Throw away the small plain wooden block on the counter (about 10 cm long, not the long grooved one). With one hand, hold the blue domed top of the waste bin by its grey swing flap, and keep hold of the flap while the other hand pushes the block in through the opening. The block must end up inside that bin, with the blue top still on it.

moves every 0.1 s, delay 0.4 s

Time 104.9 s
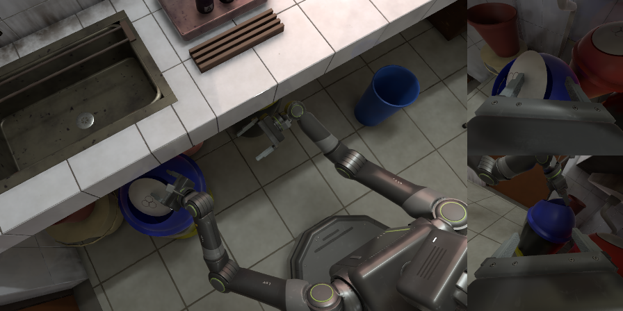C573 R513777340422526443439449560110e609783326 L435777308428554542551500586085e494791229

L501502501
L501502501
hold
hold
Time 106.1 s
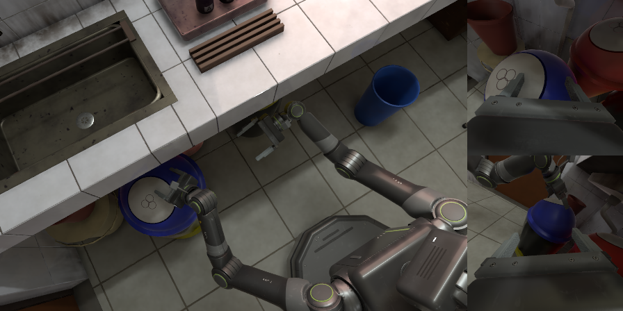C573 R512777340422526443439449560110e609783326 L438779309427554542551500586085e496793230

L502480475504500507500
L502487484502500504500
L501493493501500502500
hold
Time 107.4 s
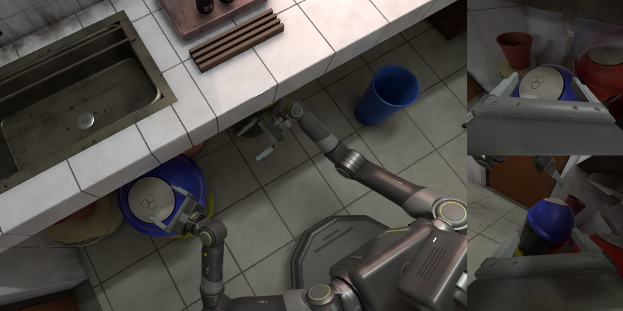C573 R513777340422526443439449560110e609783326 L441762288419536547551501586110e489782201

hold
hold
hold
hold
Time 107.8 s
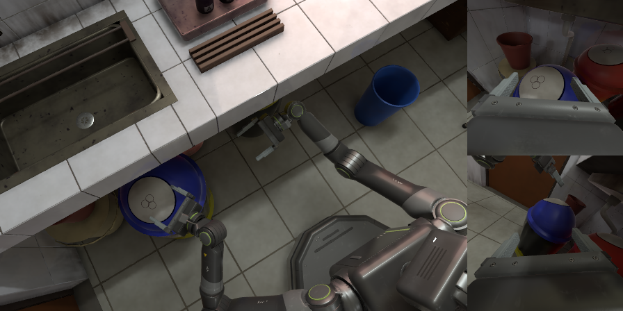C573 R513777340422526443439449560110e609783326 L441762288419536547551501586110e488782201

hold
hold
hold
hold
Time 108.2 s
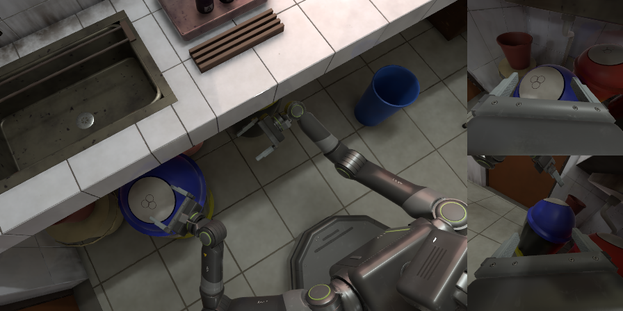C573 R513777340422526443439449560110e609783326 L441762288419536547551501586110e488782201

done
